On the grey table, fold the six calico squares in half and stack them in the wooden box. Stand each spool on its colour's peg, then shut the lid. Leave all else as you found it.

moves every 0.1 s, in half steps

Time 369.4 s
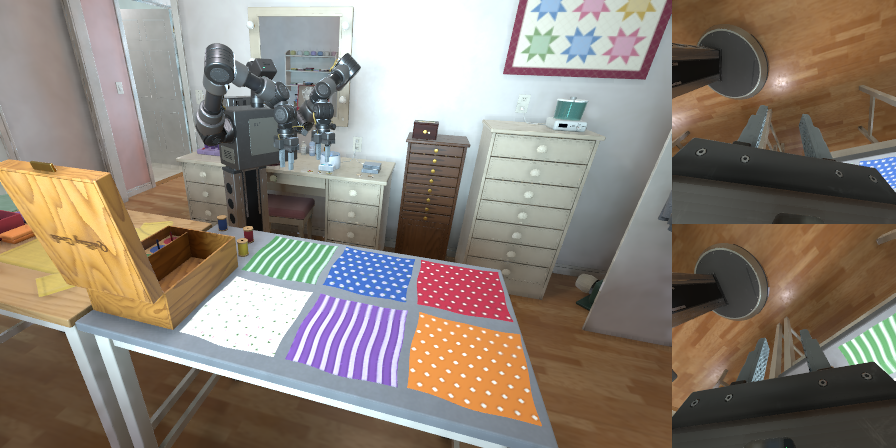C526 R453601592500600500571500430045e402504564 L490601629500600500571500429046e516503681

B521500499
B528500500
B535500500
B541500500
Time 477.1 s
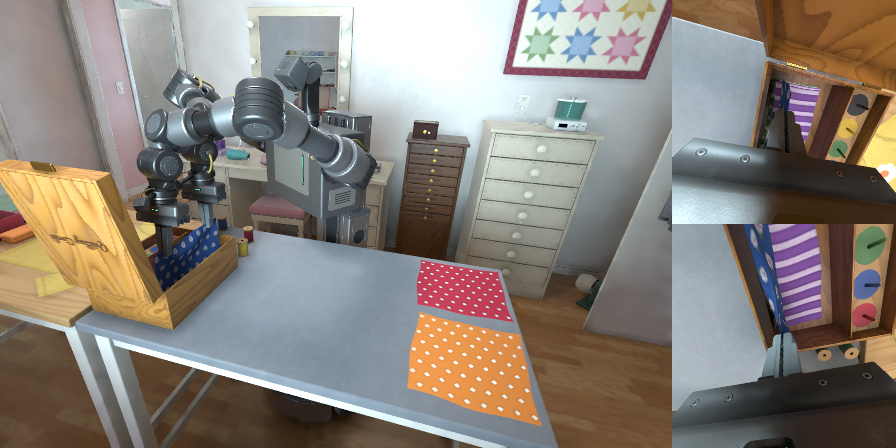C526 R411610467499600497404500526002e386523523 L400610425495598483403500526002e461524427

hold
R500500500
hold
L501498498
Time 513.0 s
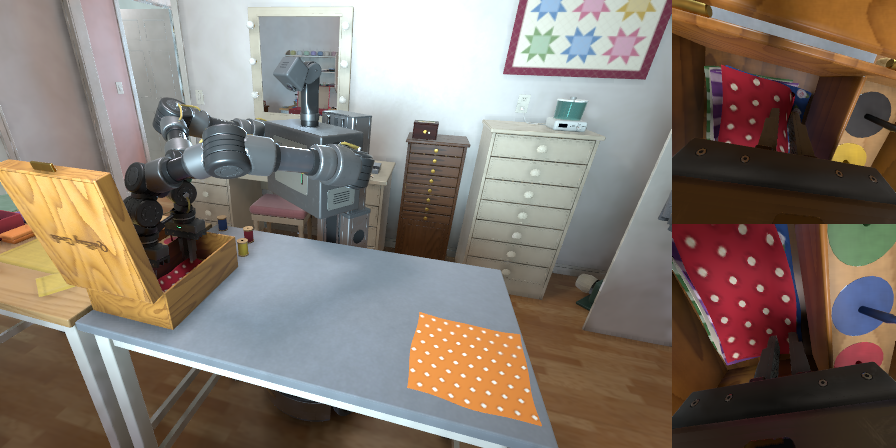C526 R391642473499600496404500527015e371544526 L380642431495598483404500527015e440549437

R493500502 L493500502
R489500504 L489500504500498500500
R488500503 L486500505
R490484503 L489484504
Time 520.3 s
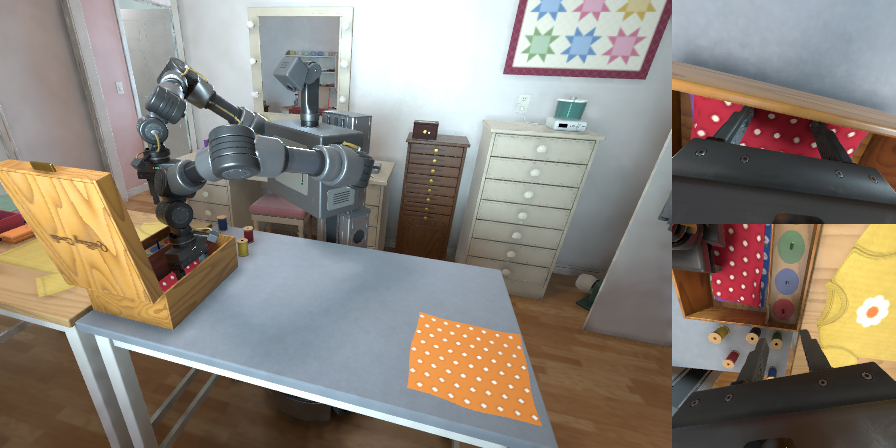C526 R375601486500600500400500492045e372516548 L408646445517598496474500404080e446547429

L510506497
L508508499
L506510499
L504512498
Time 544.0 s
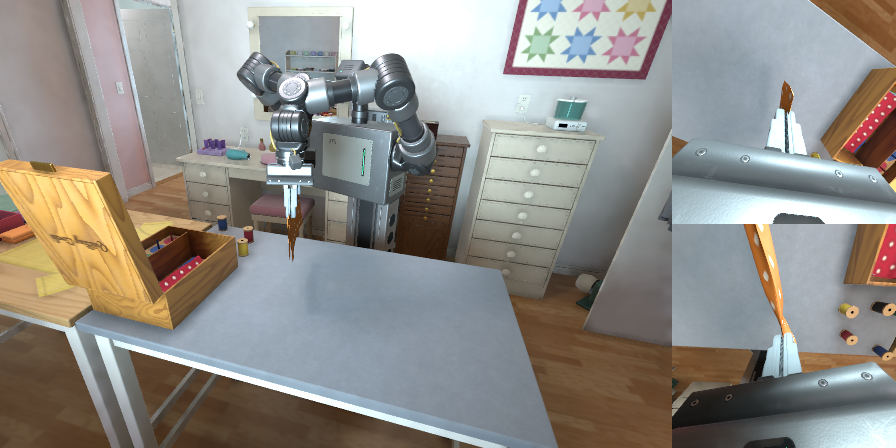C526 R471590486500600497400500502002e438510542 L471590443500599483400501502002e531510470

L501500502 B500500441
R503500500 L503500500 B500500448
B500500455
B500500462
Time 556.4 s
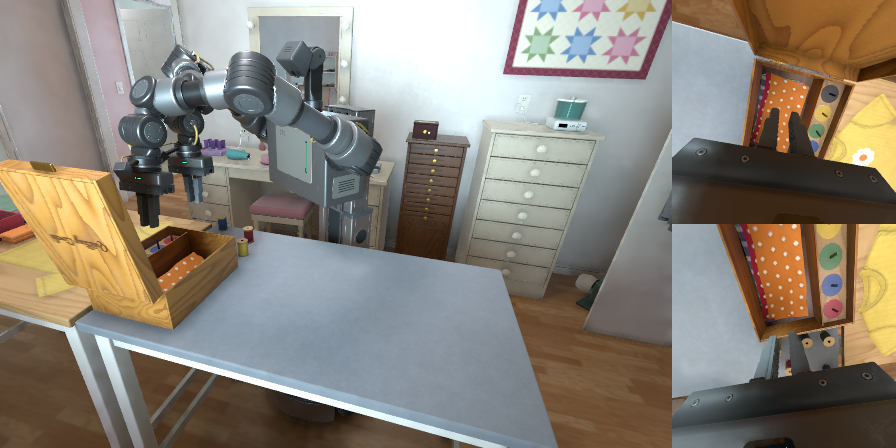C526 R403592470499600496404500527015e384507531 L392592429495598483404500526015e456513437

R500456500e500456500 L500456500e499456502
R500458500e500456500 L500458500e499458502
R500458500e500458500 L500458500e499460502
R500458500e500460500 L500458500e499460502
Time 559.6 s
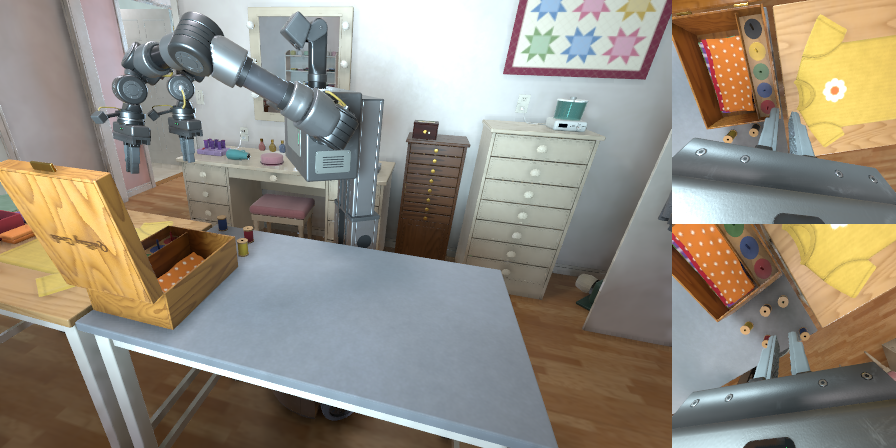C526 R385575512498600497420500560015e390489574 L359575477489598486420500560015e422495461

hold
hold
hold
hold
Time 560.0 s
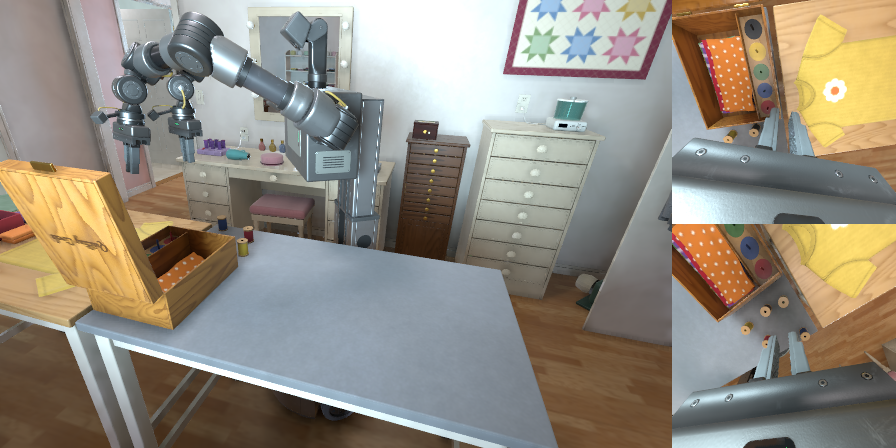C526 R386575512498600497420500560015e390489574 L360575477489598486420500560015e422495461

R495498515 L505502504500494500539
R490496532500498500500 L511506504502486501500e503496499
R481492553500496500500 L521510507503476499500e505492497
R477490566501494498500 L527512508503468499500e504496495
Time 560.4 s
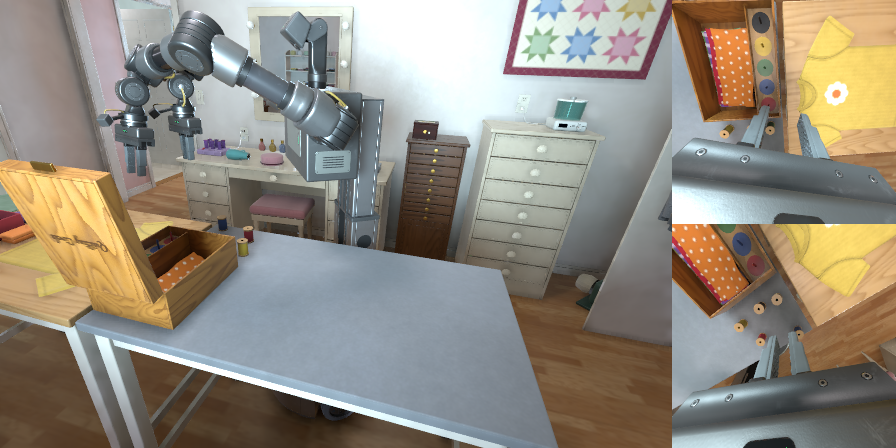C526 R383574519498600497419500559015e388488580 L362576478491599486413500550048e422494460

R475490572503494499500 L528514511504464499500e501502490
R477492572503494499500 L527516513504464499500e503502490
R476492568502494501500 L528516511504464499500e504498495
R477492566500494500500 L529516509503464499500e502502492
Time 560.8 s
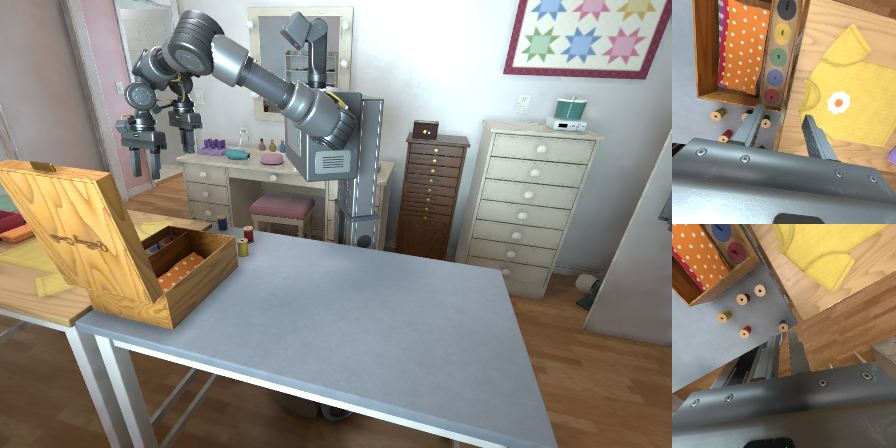C526 R378573533498600498417500555015e385486593 L368580480495599487404499527054e423494459

R479492567501494498500 L529516509503466499500e500508487
R481492565503494499500 L526518510504466499500e498510485
R483494562503494499500 L525520512504466499500e501506490
R484494558502494501500 L527520513504464499500e502500494
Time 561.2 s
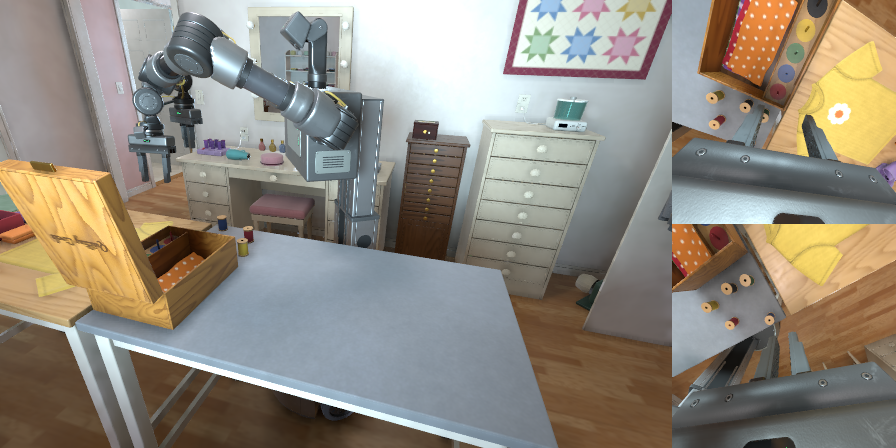C526 R374571545499600498414500552015e384485605 L373583482498599488400498503054e423495457

R486494558502494501500 L527520513504464499500e501504492
R486494557502494501500 L527520513504464499500
R489496553501494498500 L527522515504464499500
R491496549501496498500 L525522514504464499500
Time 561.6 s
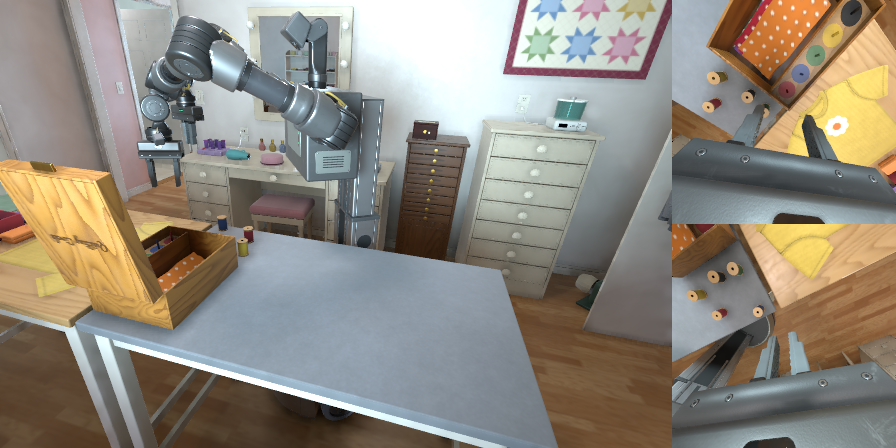C526 R371570556500600499412500548015e385484615 L378588485501600491403499478054e423497454

R495498549503496499500 L523522514504464499500
R498498546503494499500 L525522512503466499500
R500498546500492500500 L527524515503466499500
R503500549500490500500e511498543 L530528518502464501500
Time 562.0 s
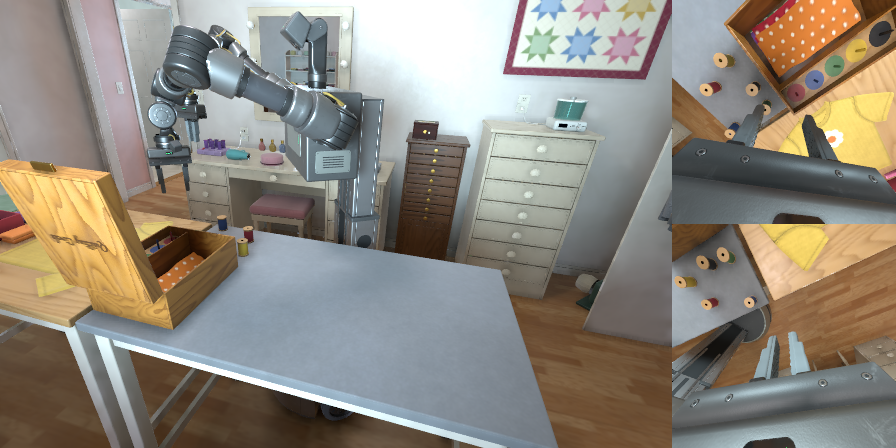C526 R371570566500600499410500544015e385485624 L383592488503600494411500455054e422502451

R503502551500490500500 L531530522503464503500
R504502554500490500500 L534534525503464503500
R505502552500490500500 L534536525504466501500
R505502550502490501500 L534538525502464501500e490526497
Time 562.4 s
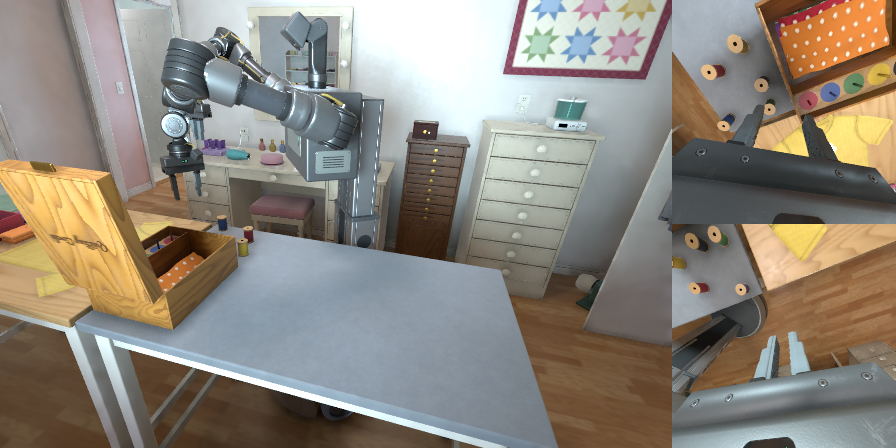C526 R371570576500600499407500537015e388485634 L390599493503600496425499434054e420507448

R503502549502490501500 L533540527501464503500e490526499
R504502547500488500500 L533540527501464503500
R504502541500488500500 L530538524504466501500
R503502539500490500500 L529538522504464501500
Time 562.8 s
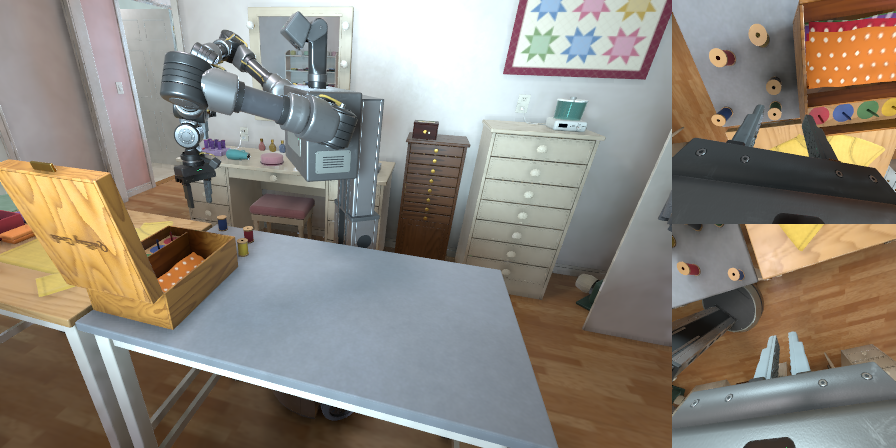C526 R372571585500600499405500530015e390487643 L396607498502600498443499418054e418513448

R502502532502490501500 L524538518501464503500
R504502526501490498500 L520536517501464503500
R502500520501490498500 L514534515501464503500
R502500515500490500500 L510534509503466503500
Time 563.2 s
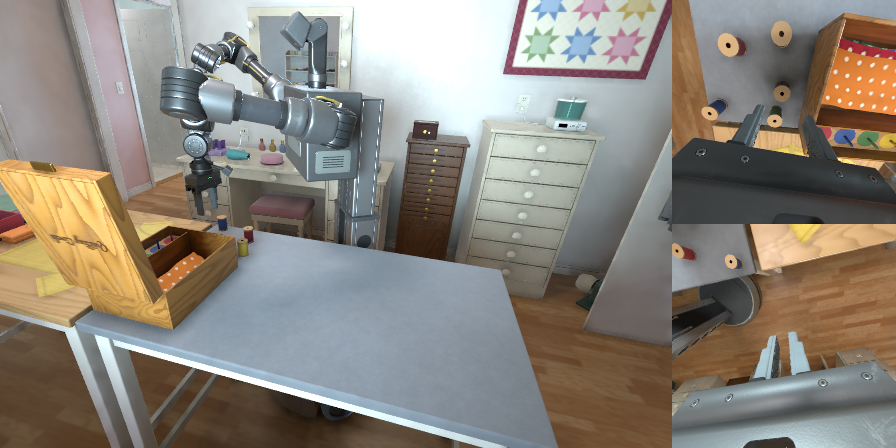C526 R372571590501600500403501523015e392488648 L399614501501600499466499406054e416520449

L507554504502478501500
R501500503500496500500 L504572501502488501500e489554501
L500574500e489550507
L498556499
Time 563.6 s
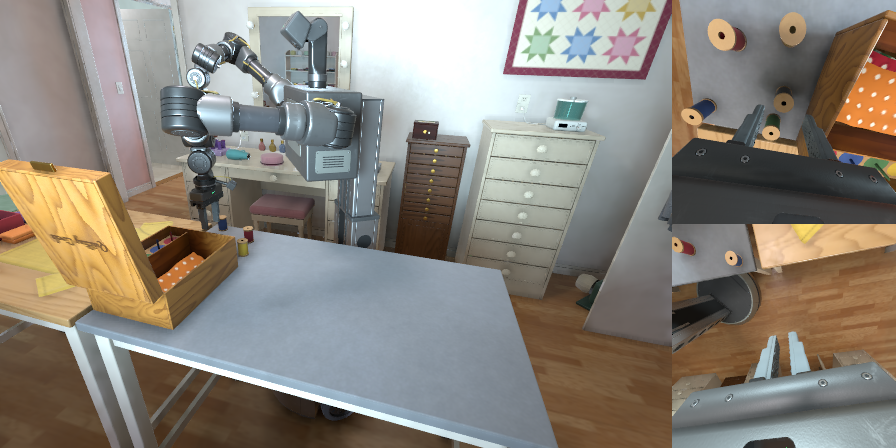C526 R372571591500600499402500521015e392488649 L400627501500600500473500404054e414530449

R500500500 L500532500
hold
hold
hold
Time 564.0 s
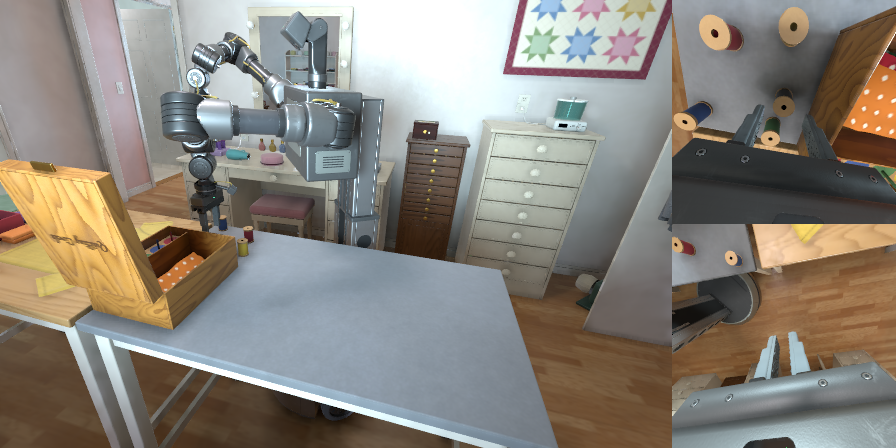C526 R373571591500600499402500521015e392488649 L400630502500600500473500404054e414533449

hold
L500508500
L500518500
L500530500
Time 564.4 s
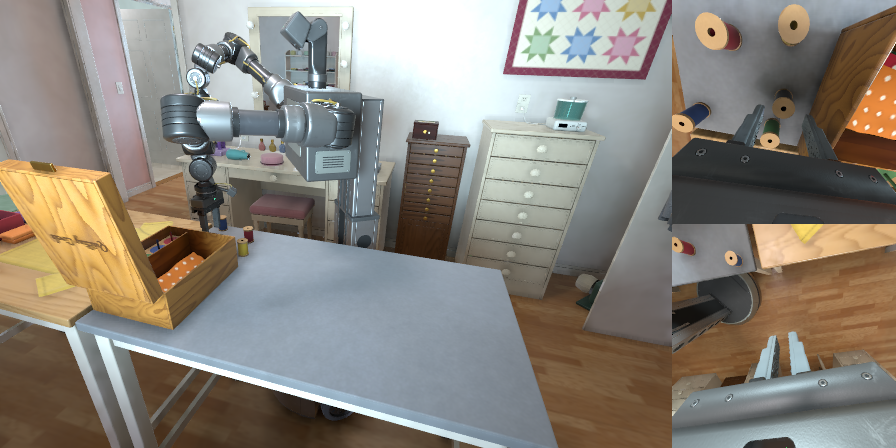C526 R372571591500600499402500521015e392488649 L400632502500600500473500404054e414534450

L500538500
L500542500
L500542500
L500536500
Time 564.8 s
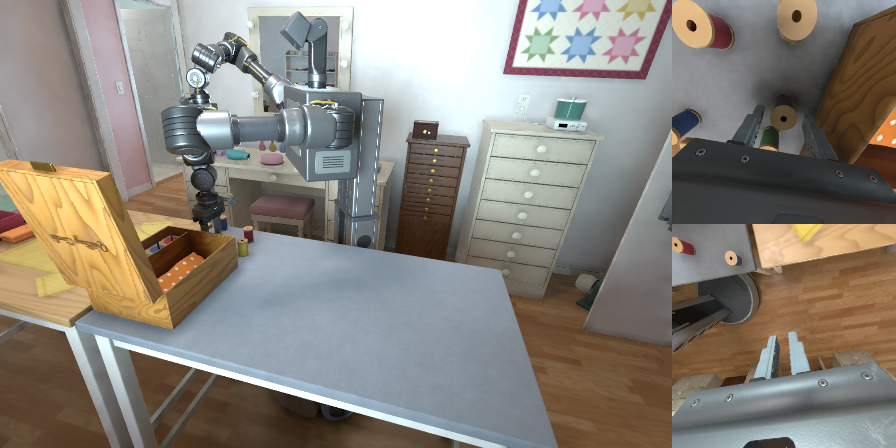C526 R372571591500600500402500521015e392488649 L400640502500600500473500404054e413540450

L501526498
L500514500
hold
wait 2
L500500500500500500493
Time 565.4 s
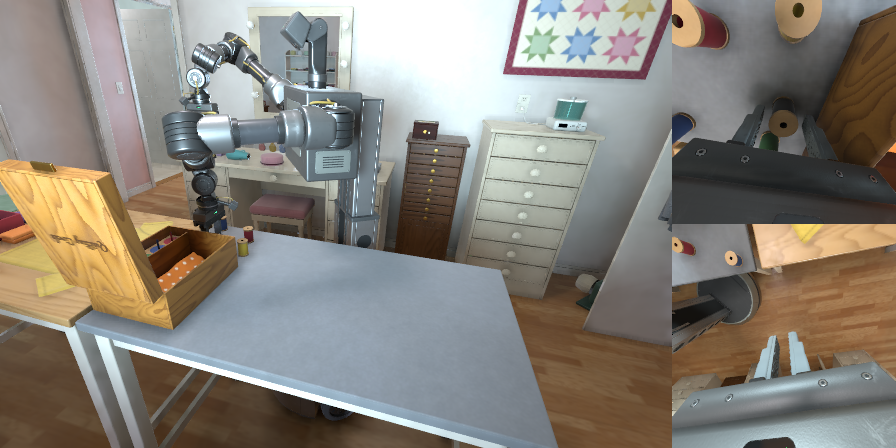C526 R372571591500600499402500521015e392488649 L400643502500600500473500404054e413543451

hold
hold
L502498501500500500493
hold
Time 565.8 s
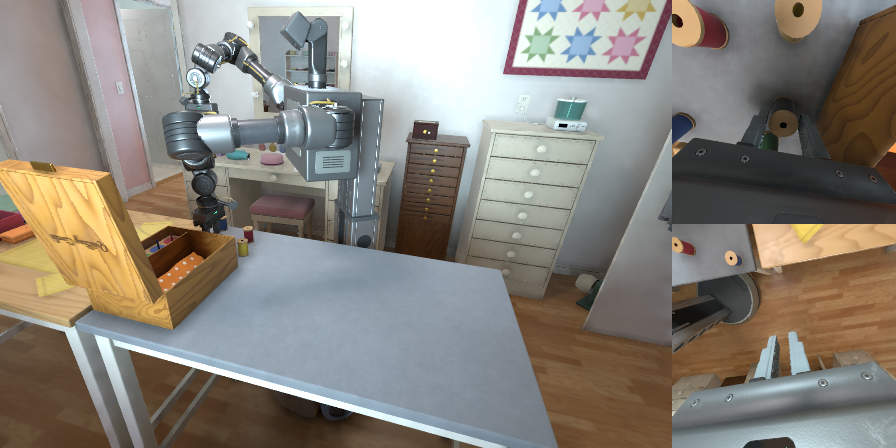C526 R372571591500600499402500521015e392488649 L400643502500600500473500404040e413543451

L500500500500500500493
hold
L500500500500500500493
hold
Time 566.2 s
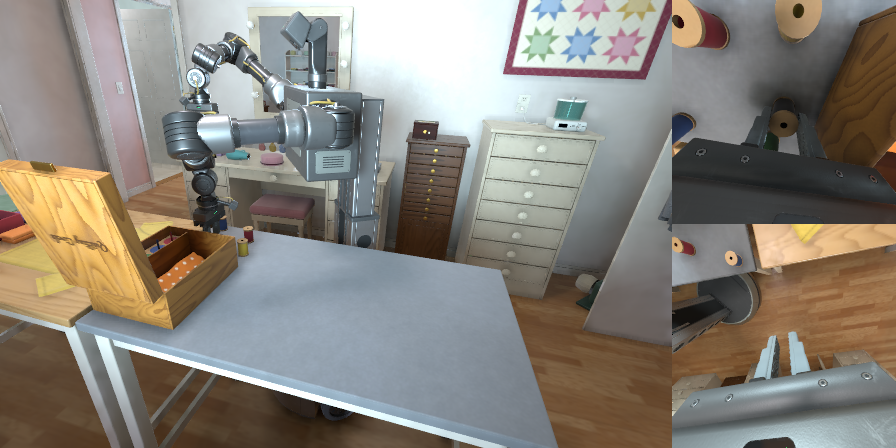C526 R372571591500600499402500521015e392488649 L400643502500600500473500404035e413543451

hold
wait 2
L500482500
L500460500
L501432498e503442497
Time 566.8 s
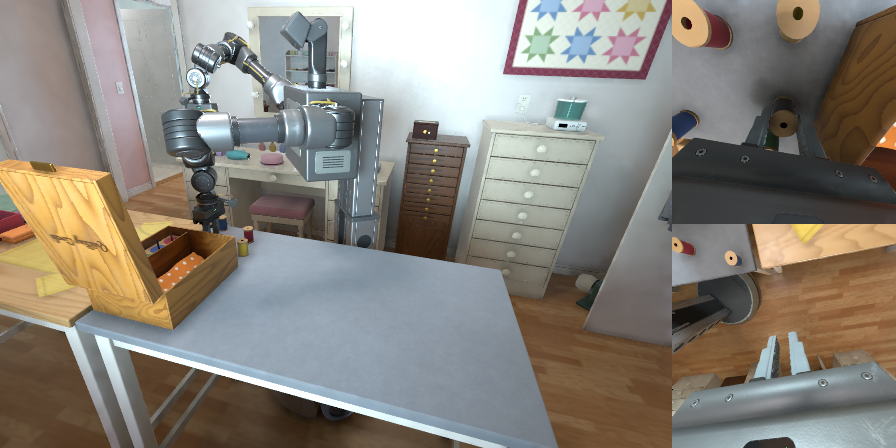C526 R372571591500600500402501521015e392488649 L400640502500600500473500404035e413541450

L501414498
L497404495500494500500
L493404487501488498500
L484410470499486497500
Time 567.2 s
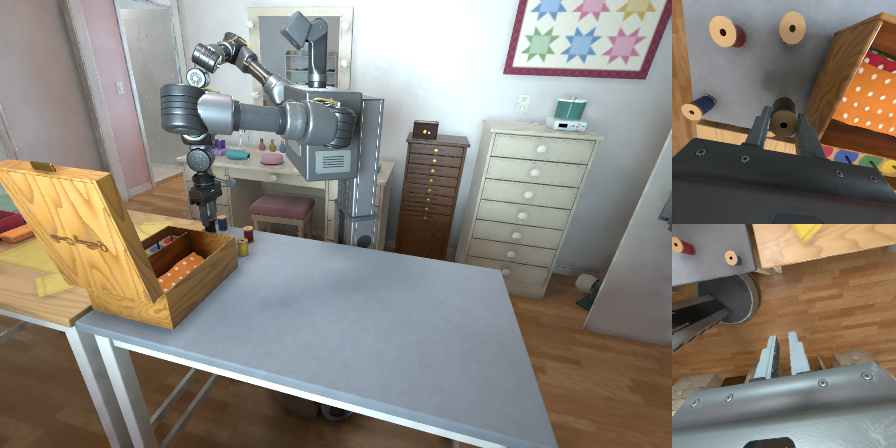C526 R372571591500600499402500521015e392488649 L399622501500600500477500403035e415527448

L478422455499484497500
L472442443500478500500
L467456433500472500500e532464458
L463472423500468500500
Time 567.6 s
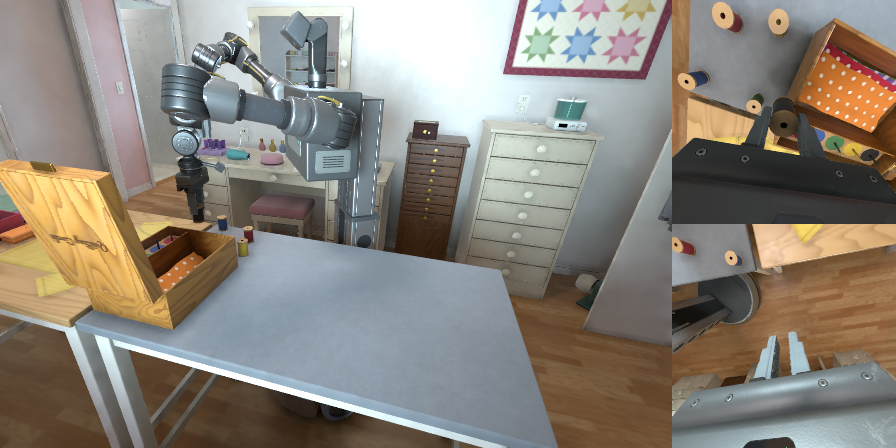C526 R372571591500600499402501521015e392488649 L394609490500600500491500400035e421518440

L459480418500468500500
L458488415500468500500
L456492413497468501500
L458496415497468501500
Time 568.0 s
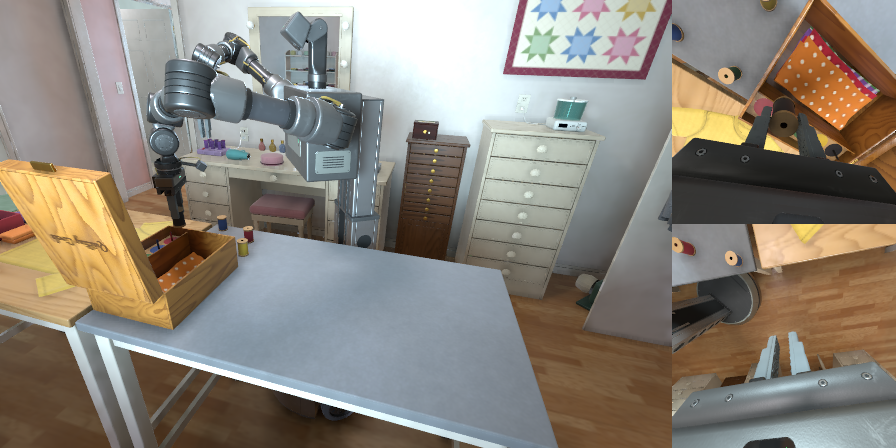C526 R372571591500600499402500521015e392488649 L386606473501600500514500401035e426517432

L459498418499468502500
L459502418500466500500
L458504415500464500500
L456506415500464500500
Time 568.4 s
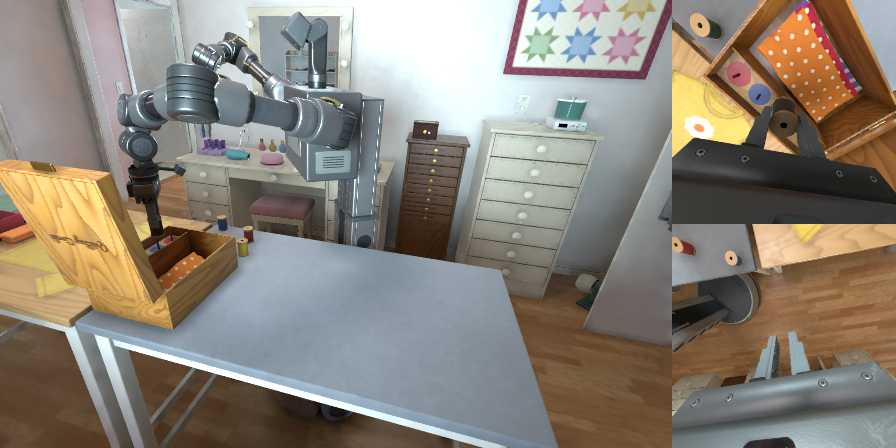C526 R372571591500600499402500521015e392488649 L377606456501600501536500407035e428519429

L456508413497466501500e498508499
L458510413497468501500
L459510418497470501500
L465508432499474502500
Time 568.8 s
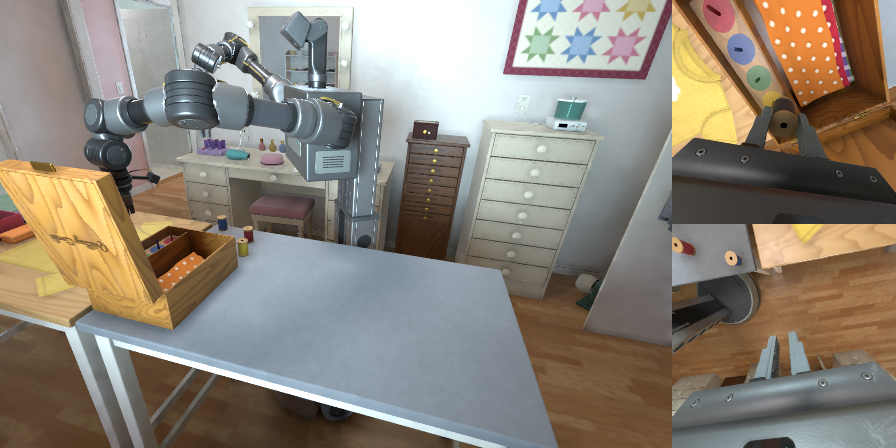C526 R372571591500600500402500521015e392488649 L369608439501600500557500418035e427522429

L472506449499480502500
L484504472
L495502490
hold
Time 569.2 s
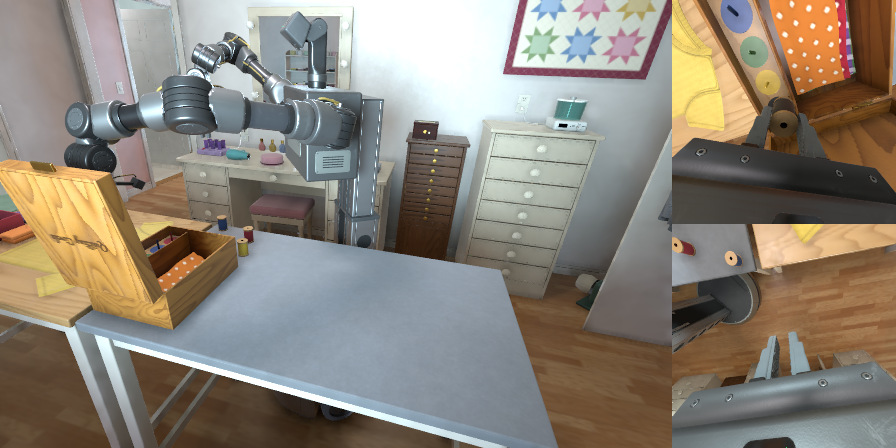C526 R372571591500600500402500521015e392488649 L365609432500600500564500423035e425524431

hold
hold
L485506489
L469516480
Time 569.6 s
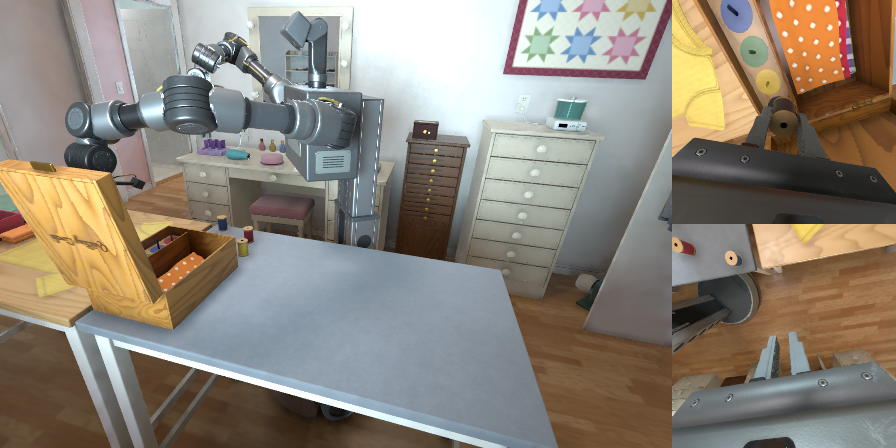C526 R373571591500600500402500521015e392488649 L365609432500600500564500423035e424524432

L467526479
L473530485
L486522491
hold
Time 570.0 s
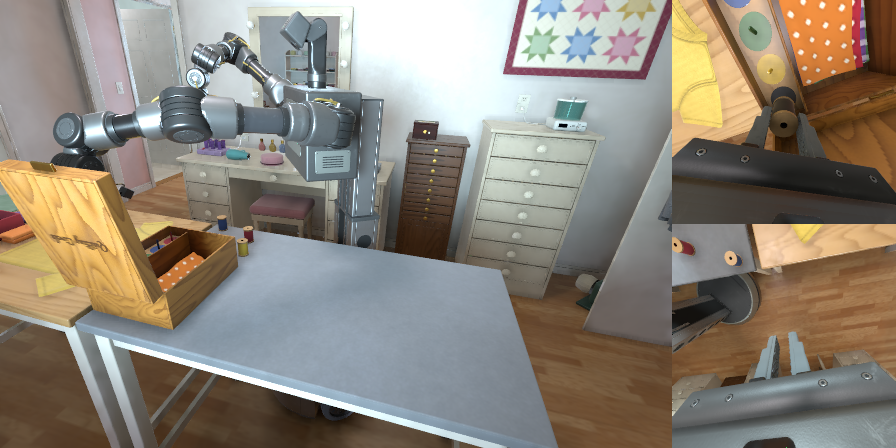C526 R372571591500600500402501521015e392488649 L359614428500600500564500423035e419530439

hold
hold
L500498500
L498502499
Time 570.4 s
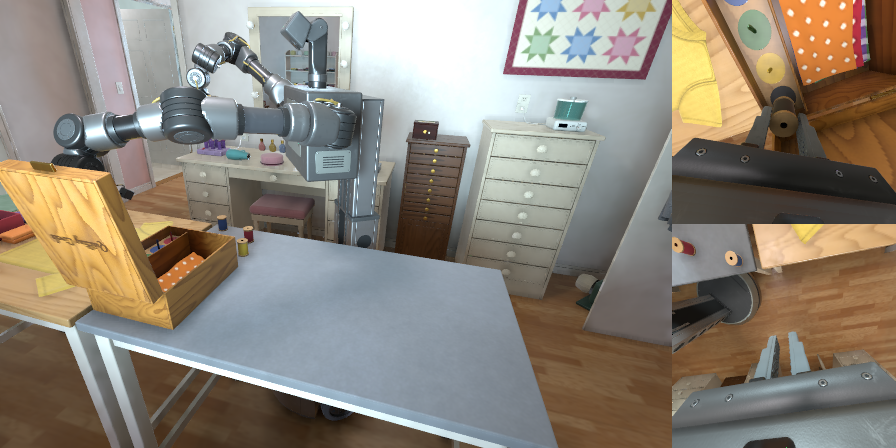C526 R372571591500600500402500521015e392488649 L359614428500600500563500423035e419530439

L498506499501500498500
L500510500
L500510500
L500510500
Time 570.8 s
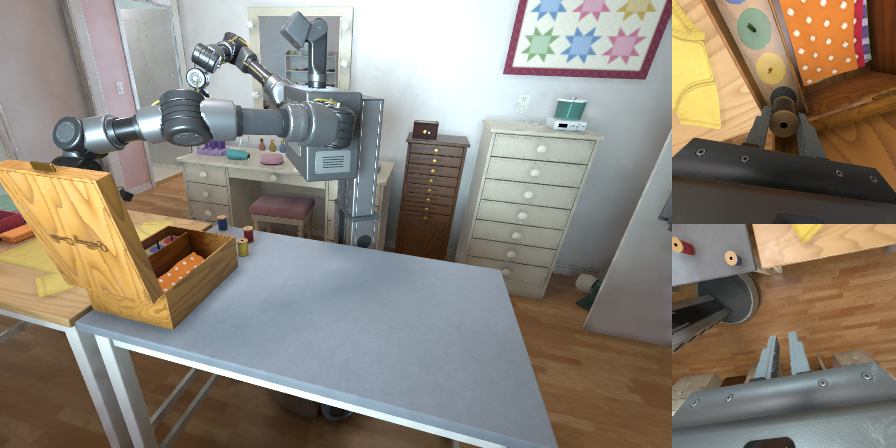C526 R372571591500600499402500521015e392488649 L359616428501600500563500423035e418532441

L500512500
L500512500
L500512500
L500510500
